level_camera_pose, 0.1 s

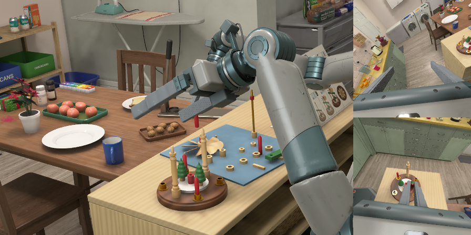R 6 623 1752, -45 70 -55, -77 0 64, 12. L -60 385 1077, -76 52 40, 61 36 70, 128. Base. Camera 876, -3 35 94, 100 9 0
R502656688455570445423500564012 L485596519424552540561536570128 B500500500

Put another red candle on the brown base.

R490661679458571443419499559000
